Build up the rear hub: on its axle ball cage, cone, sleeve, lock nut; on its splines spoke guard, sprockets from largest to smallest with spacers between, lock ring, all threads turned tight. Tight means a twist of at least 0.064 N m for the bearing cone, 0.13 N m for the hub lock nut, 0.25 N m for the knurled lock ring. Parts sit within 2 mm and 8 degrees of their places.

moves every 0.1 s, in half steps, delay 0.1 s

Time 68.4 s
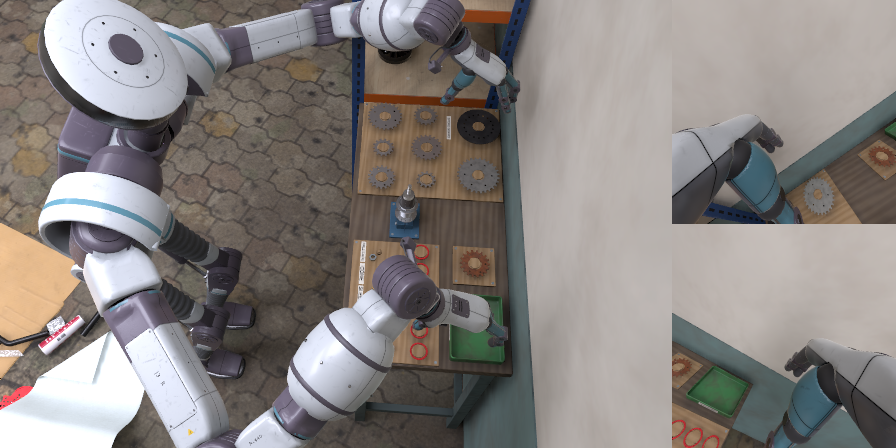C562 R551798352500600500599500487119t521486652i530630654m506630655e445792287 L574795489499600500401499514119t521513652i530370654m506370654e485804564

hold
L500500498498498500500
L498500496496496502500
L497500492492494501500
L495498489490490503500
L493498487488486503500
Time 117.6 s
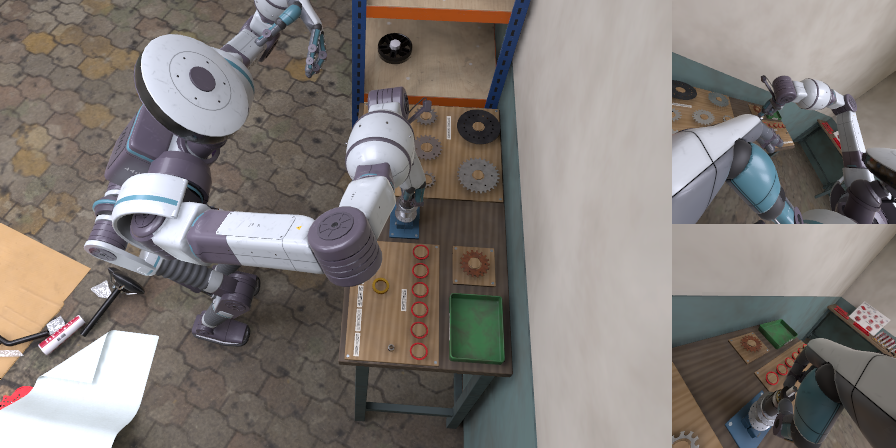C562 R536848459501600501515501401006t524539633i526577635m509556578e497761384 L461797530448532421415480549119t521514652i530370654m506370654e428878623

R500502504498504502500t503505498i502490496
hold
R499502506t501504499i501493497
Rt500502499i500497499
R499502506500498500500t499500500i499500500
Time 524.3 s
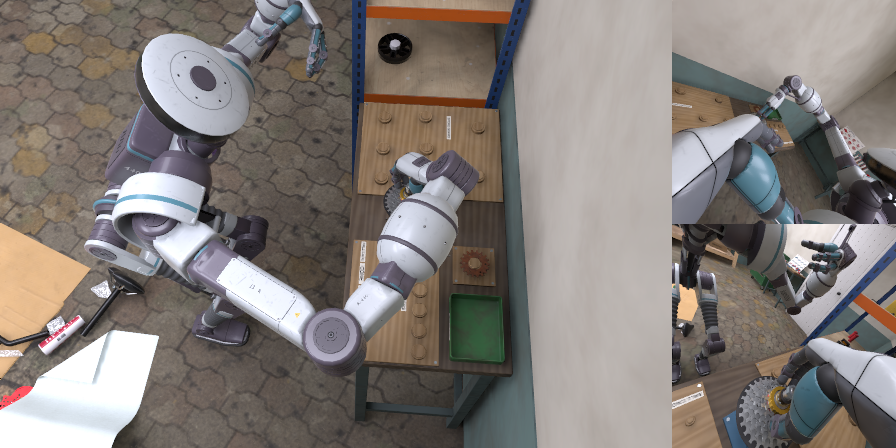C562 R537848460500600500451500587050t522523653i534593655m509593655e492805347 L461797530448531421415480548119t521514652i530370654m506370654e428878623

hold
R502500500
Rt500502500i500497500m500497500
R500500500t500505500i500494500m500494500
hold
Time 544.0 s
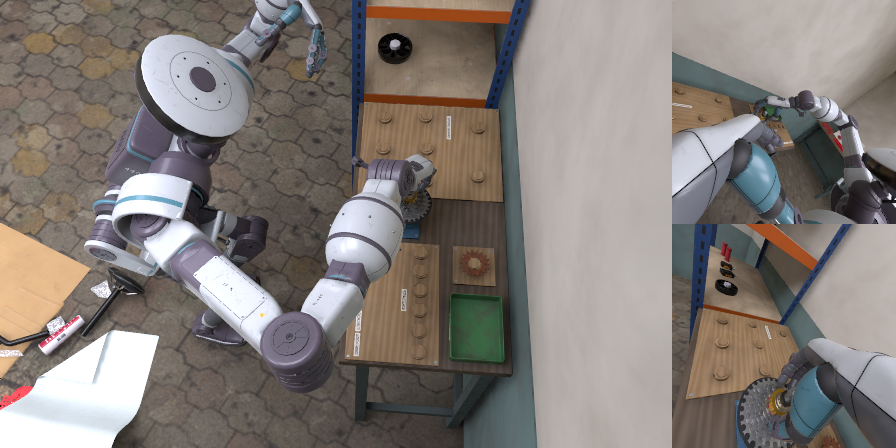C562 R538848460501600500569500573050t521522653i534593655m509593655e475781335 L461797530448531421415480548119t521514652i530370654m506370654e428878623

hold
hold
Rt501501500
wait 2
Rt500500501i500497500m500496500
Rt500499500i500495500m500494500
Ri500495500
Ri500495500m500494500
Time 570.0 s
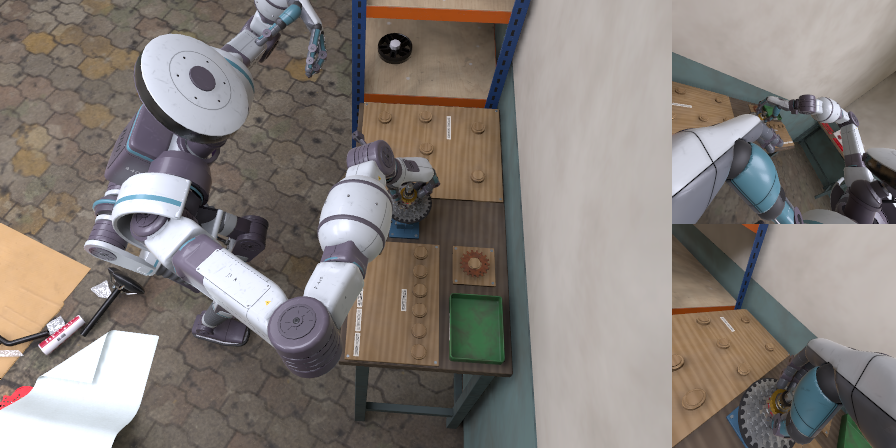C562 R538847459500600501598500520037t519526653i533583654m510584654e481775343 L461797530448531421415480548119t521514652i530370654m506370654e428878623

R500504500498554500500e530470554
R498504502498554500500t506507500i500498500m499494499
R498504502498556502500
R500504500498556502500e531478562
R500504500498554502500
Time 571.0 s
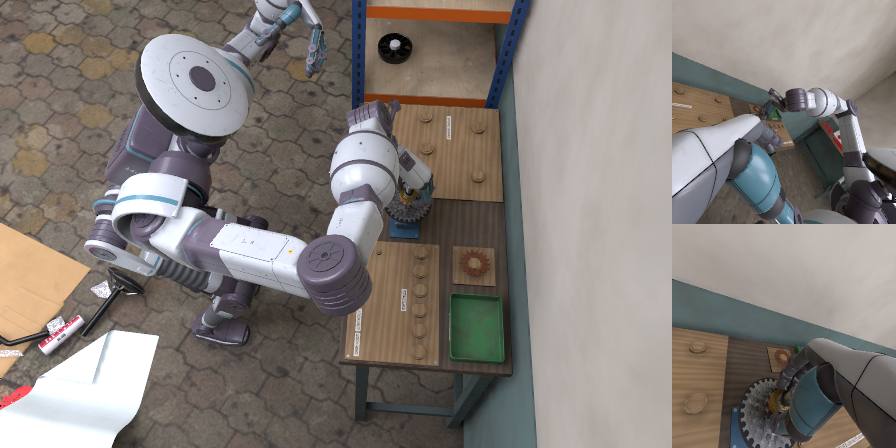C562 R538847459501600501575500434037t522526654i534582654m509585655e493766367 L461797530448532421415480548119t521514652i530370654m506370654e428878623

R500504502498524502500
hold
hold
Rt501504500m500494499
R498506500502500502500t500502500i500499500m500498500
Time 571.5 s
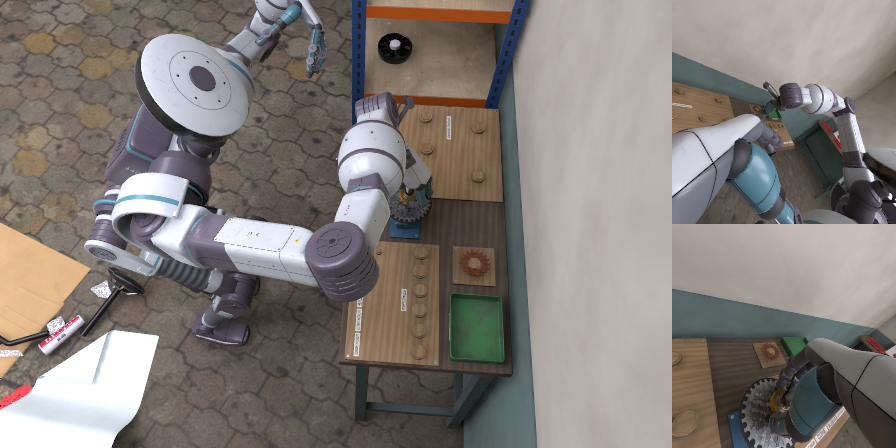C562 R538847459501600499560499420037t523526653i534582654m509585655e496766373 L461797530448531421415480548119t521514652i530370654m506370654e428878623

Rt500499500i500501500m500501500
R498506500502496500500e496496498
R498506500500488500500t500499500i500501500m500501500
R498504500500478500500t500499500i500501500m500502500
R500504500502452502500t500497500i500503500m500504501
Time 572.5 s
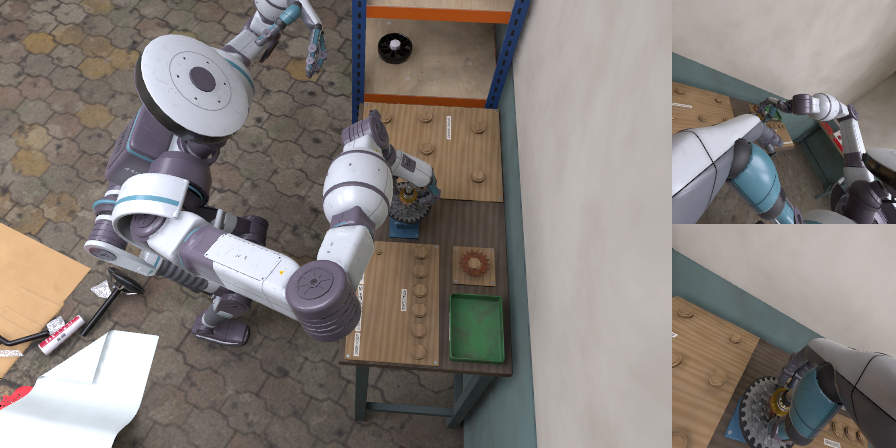C562 R538848459499600499599500484055t522520654i533595655m509596655e487770355 L461797530448531421415480548119t521514652i530370654m506370654e428878623

R500500498504412500500t500503500
R500498498504414500500e458544431
R500498498504418500500
R502498498504424498500e476538461
R502500500504442498500
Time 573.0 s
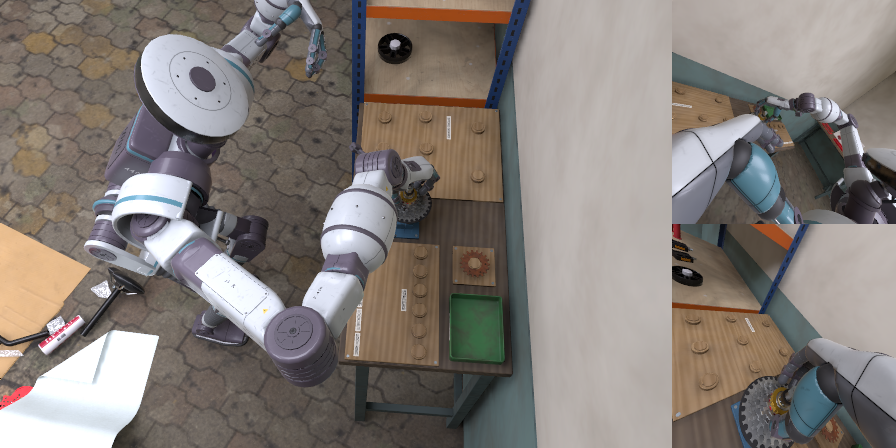C562 R537848459500600499578501563050t522523654i534593655m509594655e476782335 L461797530448531421415480548119t521514652i530370654m506370654e428878623

R502500500502470500500
hold
hold
R502500500502500500500
Rt499501499
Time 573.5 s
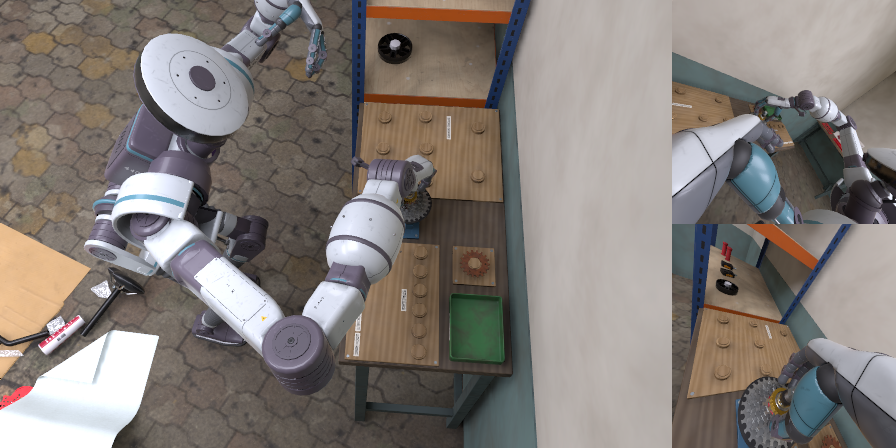C562 R537848460500600500569500573050t522523654i534593655m509594655e476784334 L461797530448531421415480548119t521514652i530370654m506370654e428878623

hold
R500500500t499500500i500497500m500497500
Ri500495500m500495500
Ri500495500m500495500
Ri500495500m500495500
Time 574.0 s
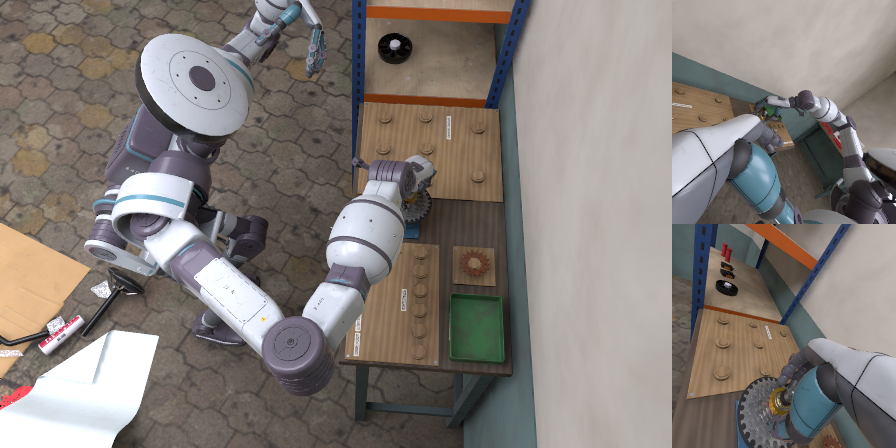C562 R538848459500600500569500573047t521522653i534589655m509589655e476784334 L461797530448531421415480548119t521514652i530370654m506370654e428878623

Ri500495500m500495500
Ri500495500m500495500
Ri500499500m500498500
Rt501508499i500498499m500498499
hold
Rt501508499i500496499m500497499
Rm500496499
hold
R500502500500510500500i499497500
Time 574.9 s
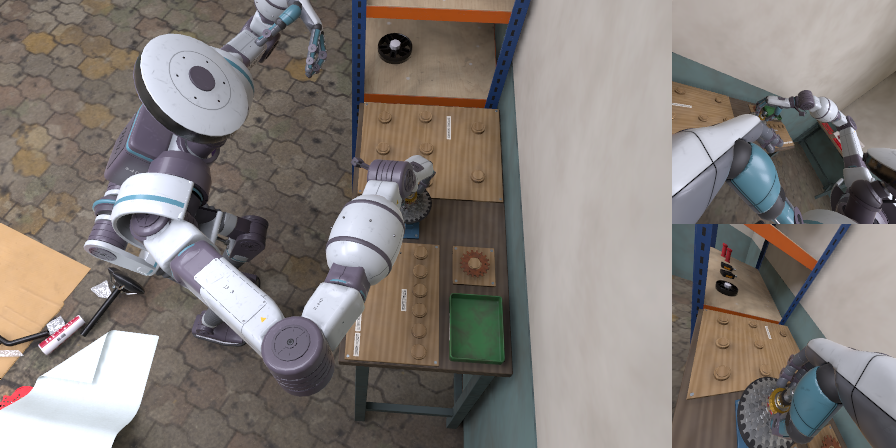C562 R538848459500600500569500573038t521525653i534584654m509585654e476784334 L461797530448531421415480548119t521514652i530370654m506370654e428878623

R500502500500530500500e501478510
R500502500500546500500t501507499
R500502500500552500500
R500502500500554500500t504508499i500496499m500495499
R500502500498554500500e520468535
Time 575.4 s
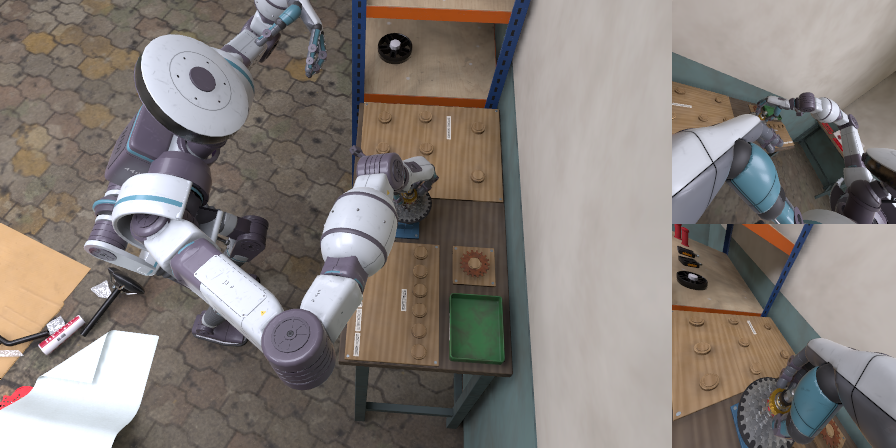C562 R538847459500600501586500551038t519526653i534583654m509584654e476780336 L461797530448531421415480548119t521514652i530370654m506370654e428878623

R500504500498554500500
R500504500498554502500
R500504500498554502500e529472548
R500504500498554500500
R498504502498554500500t506507500i499499500e530472556
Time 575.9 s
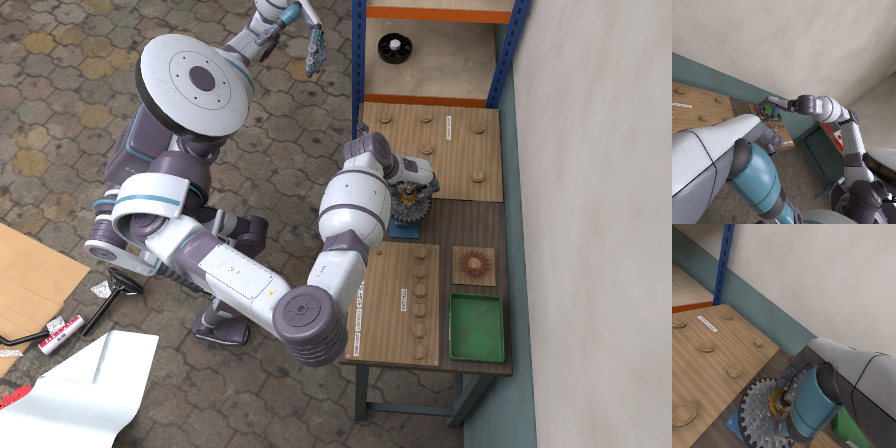C562 R538847459500600501600500505037t518526653i534582654m509585655e482773346 L461797530448531421415480548119t521514652i530370654m506370654e428878623

R500504502498554502500
R500504500498554502500
R500504498500554502500e527480560
R498506500500556502500
R498506500498556502500t501508499i500498500
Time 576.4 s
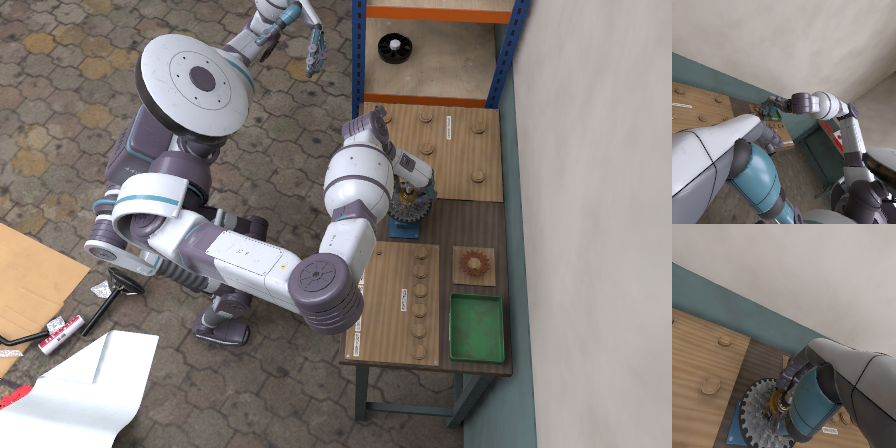C562 R538847459500600501591500458038t522526654i534583654m509585655e489767359 L461797530448532421415480548119t521514652i530370654m506370654e428878623

R498504500498554502500t500506499
R500506502498554502500e524492553
R500506502500544502500
R500504502500524502500
Rt504506499
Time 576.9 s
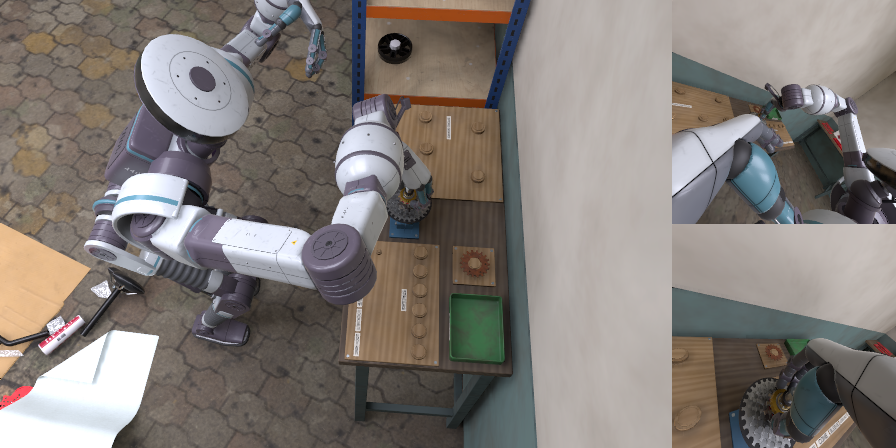C562 R538847459501600501563500422038t520526653i534582655m509586655e495765372 L461797530448532421415480548119t521514652i530370654m506370654e428878623

hold
hold
R498506500500512502500
R498506500500522502500
R498504500500518500500
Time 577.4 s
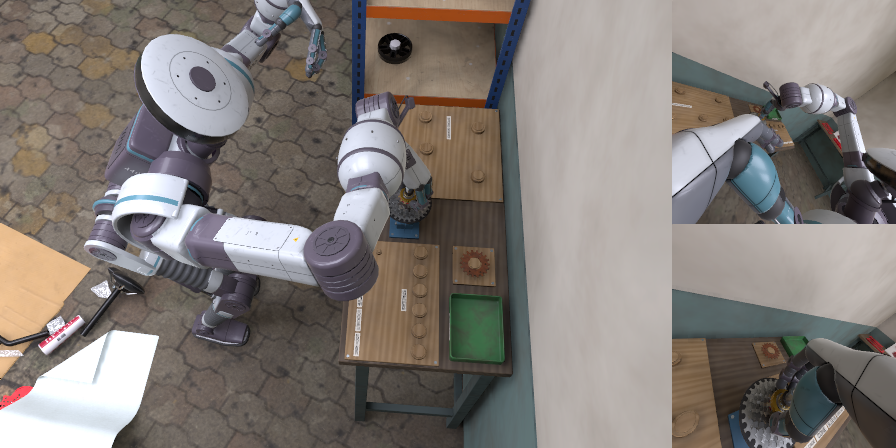C562 R538847459500600500556500417037t522526653i534582655m509585655e496766375 L461797530448532421415480548119t521514652i530370654m506370654e428878623

hold
hold
R498506500502512502500t500506499i499498499m499493498
R498506502502522502500t500508499i499497499m499492498
R498506502502518502500
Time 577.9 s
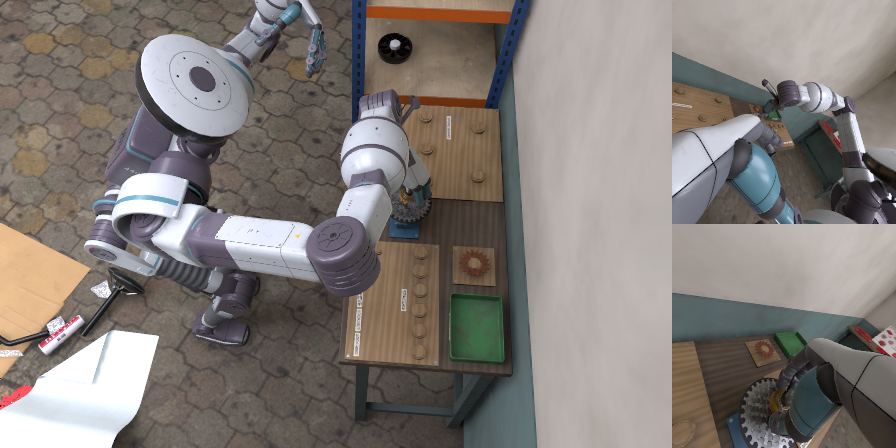C562 R538847459501600500549499413037t523526653i534582655m509585655e497766376 L461797530448532421415480548119t521514652i530370654m506370654e428878623

Rt501510499i499496500m500491498
Rt502511498i499496499
Rt502512498i499495499m499490497
R500506502500504500500t502513498i499494499m499489497
R500506502500514500500t502514498i499494499m499488497e503496510
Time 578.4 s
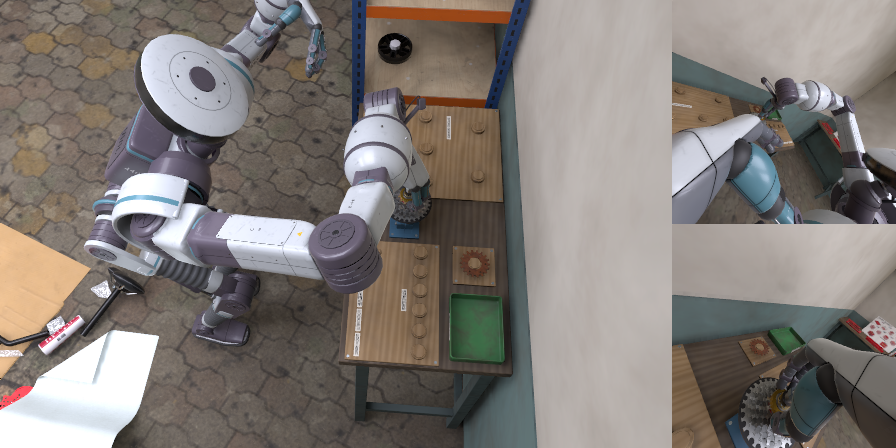C562 R538847459500600500542500409036t521527653i534582654m509585655e497766377 L461797530448531421415480548119t521514652i530370654m506370654e428878623

R498506502502522502500t503515497i499494498
R498506502502516502500
Rt505518496i499493498m499486495
hold
Rt506520496i499492498m499485495
R498506502502504500500
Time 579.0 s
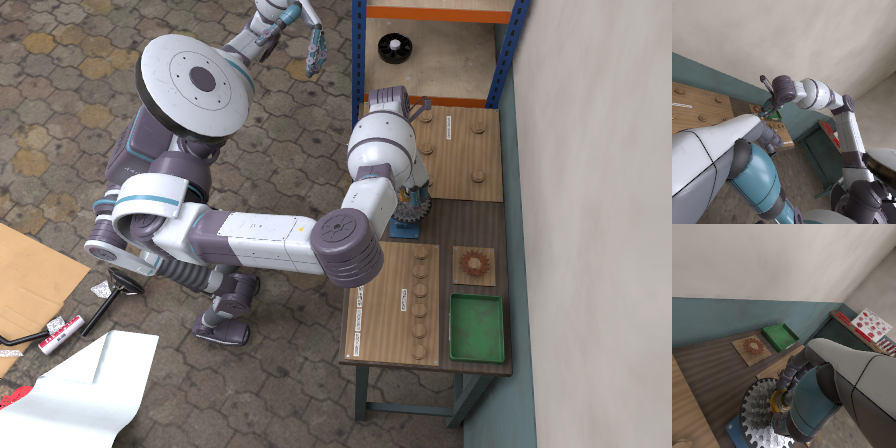C562 R538847459500600499533499406035t519528653i534581654m509585655e498766380 L461797530448531421415480548119t521514652i530370654m506370654e428878623

R498506502502514500500t507521496i498491498m499484495e497484512
R498506502502524502500t507522495m499483494e493470521
R496506502502518502500
Rt507524495i499491498
Rt507525494i498490497
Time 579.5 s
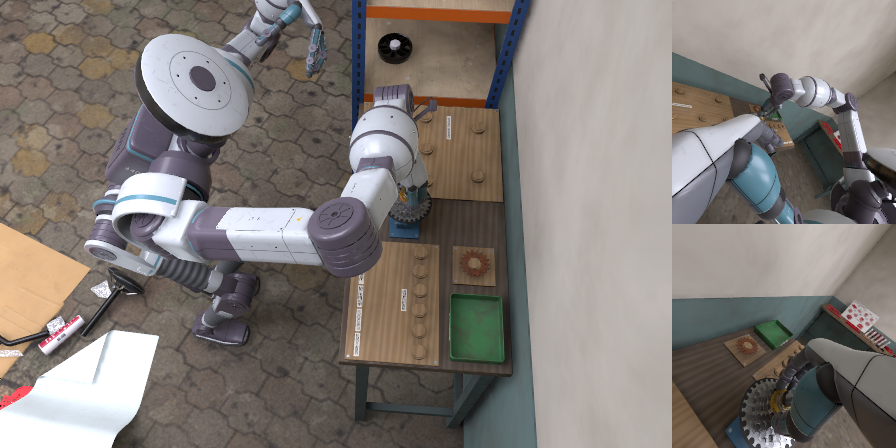C562 R538847459500600499524499403035t519528653i534580654m510586655e497761383 L461797530448531421415480548119t521514652i530370654m506370654e428878623

hold
Rt506520496i498492498m499487496
Rt502507499i500497499m499495499
Rt500499500i501500500m500501500
R498506502i500501500
Rt500499500m500501500
Rt500499500i499501500m500501500
R498504500502502500500t500497500i499502500m500503500
Rt501493500i499509500m500508500
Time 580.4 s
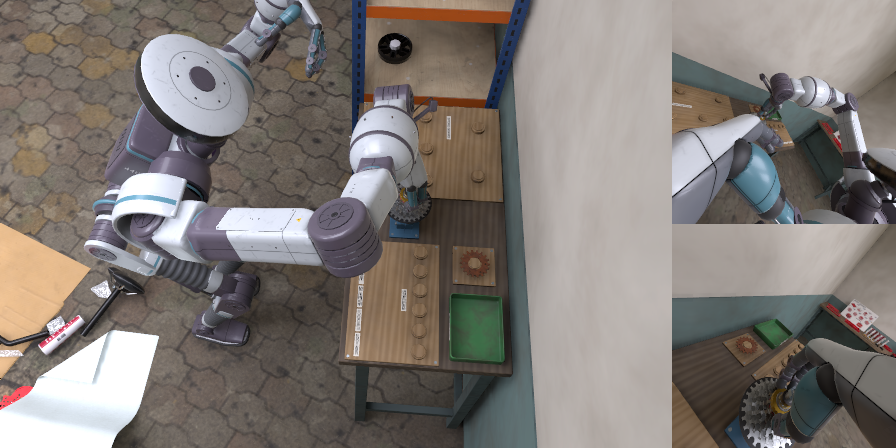C562 R537847459500600500523500403039t519526653i534583655m510587655e497762383 L461797530448531421415480548119t521514652i530370654m506370654e428878623

Rt502491500i499515500m499511500
Rt502495500i499515499m499507499
Rt501499500i500508500m499502500
Rt501502500i501500500m500499500
Ri500497500
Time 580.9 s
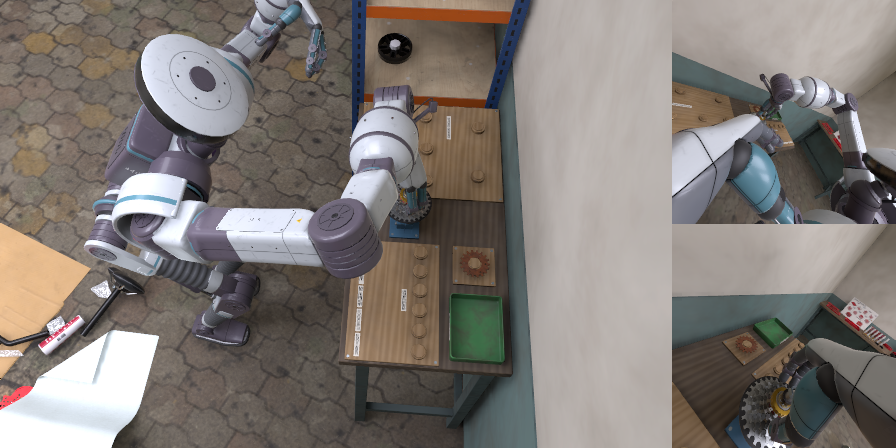C562 R537848459500600500522500403059t521519653i533599654m509597655e497762383 L461797530448531421415480548119t521514652i530370654m506370654e428878623

Ri500497500
hold
R500498500
R500494500
R500480500e492484501
R500466502
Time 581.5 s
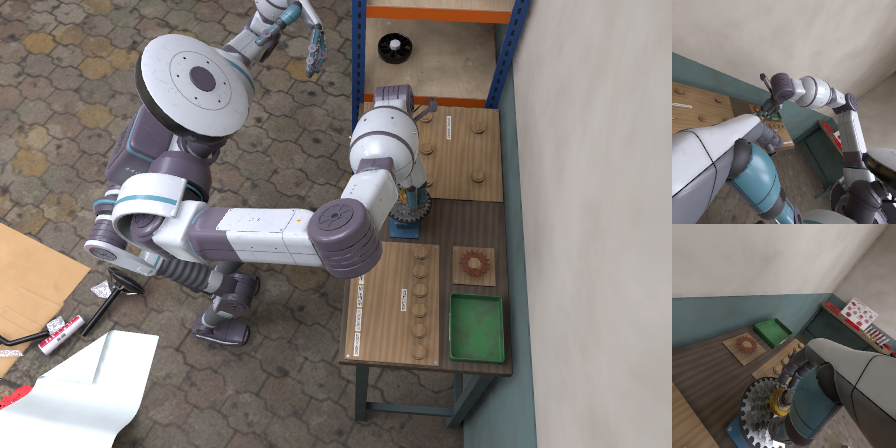C562 R537847459500600500522500403055t521520653i534596655m509596655e497762383 L461797530448531421415480548119t521514652i530370654m506370654e428878623

R500446502500498500500
R500436500500492500500
R498436498500480500500
R495448495500468500500
R487456488500462500500e468476462
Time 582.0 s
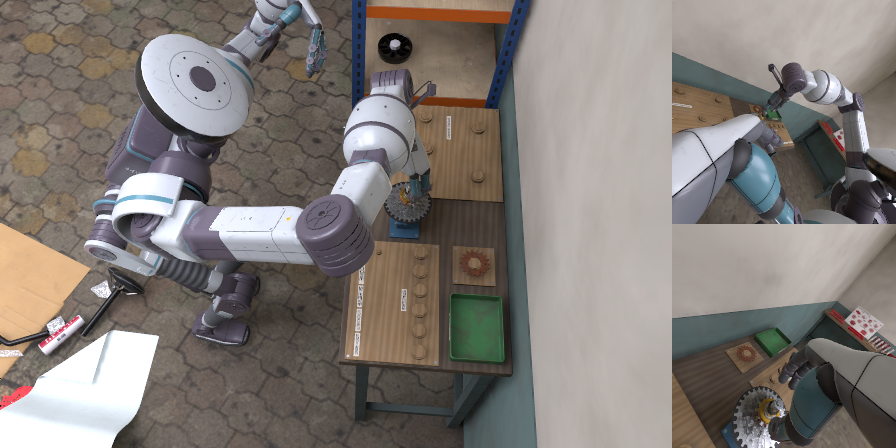C562 R537832459500600500532500405055t521520653i534596655m509596655e493755381 L461797530448531421415480548119t521514652i530370654m506370654e428878623

R478466477500462500500e464480449
R469474470500462500500
R468482466500462500500
R468484464500464500500
R466484466500464500500
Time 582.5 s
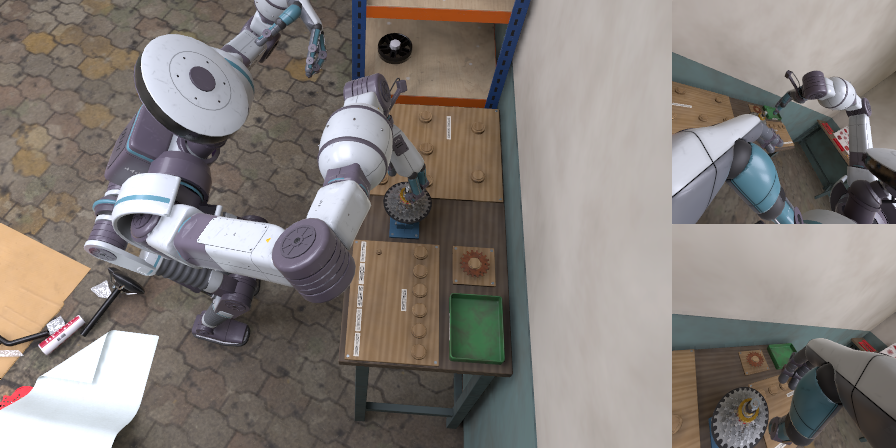C562 R530825452500600500563500422055t521520653i534596655m509596655e484751367 L461797530448531421415480548119t521514652i530370654m506370654e428878623

R466484466500462500500
R466486466500464500500e460524425
R471488470502472500500e475540435
R478492477502482500500e484536452
R491496487500492502500
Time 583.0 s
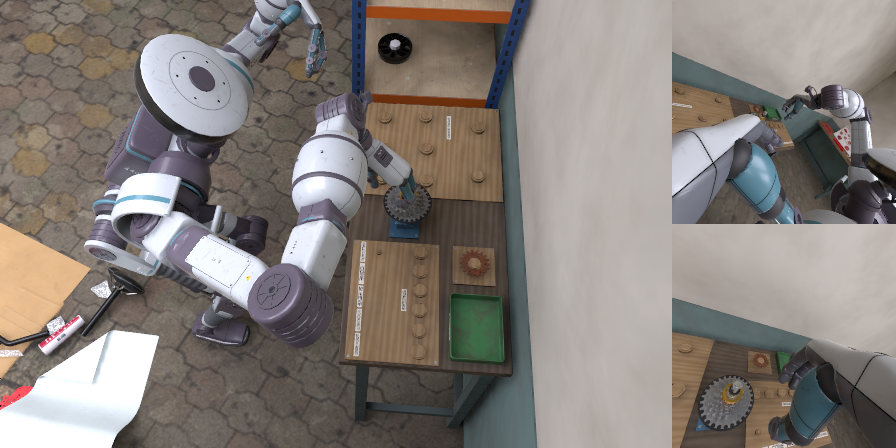C562 R522821444501600500583500445055t521520653i534596655m509596655e474757348 L461797530448531421415480548119t521514652i530370654m506370654e428878623

hold
R500498502
R500500502500500500500
hold
hold
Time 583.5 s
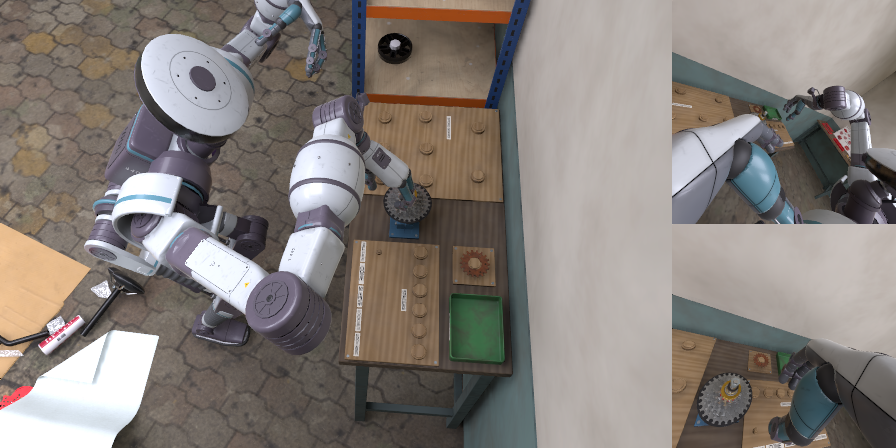C562 R521820443500600500585500447055t521520653i534596655m509596655e473759345 L461797530448531421415480548119t521514652i530370654m506370654e428878623

hold
hold
hold
hold
hold
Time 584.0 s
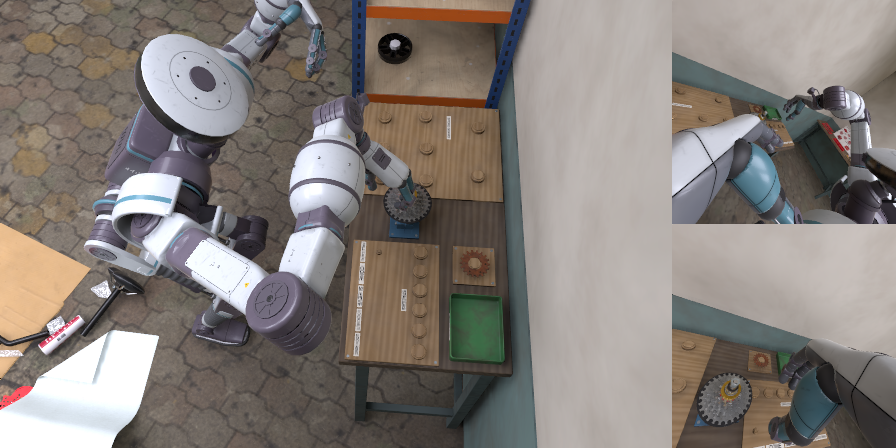C562 R521820443500600500585500447055t521520653i534596655m509596655e473759345 L461797530448531421415480548119t521514652i530370654m506370654e428878623

hold
hold
hold
hold
hold
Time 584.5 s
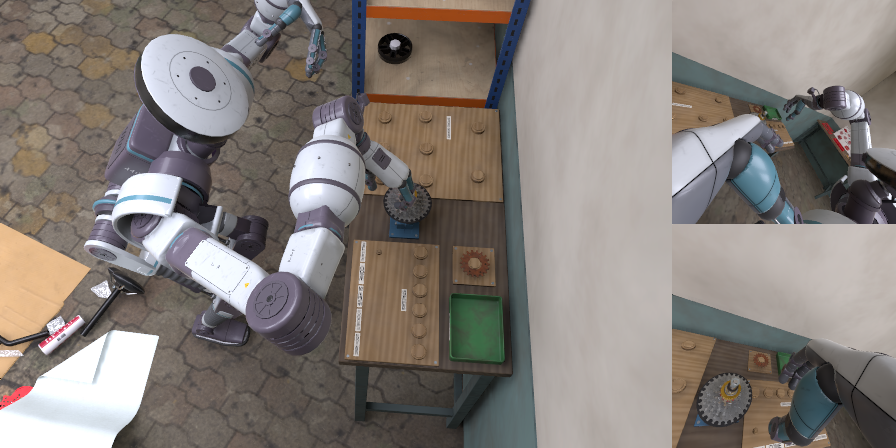C562 R521820443500600500585500447055t521520653i534596655m509596655e473759345 L461797530448531421415480548119t521514652i530370654m506370654e428878623

done
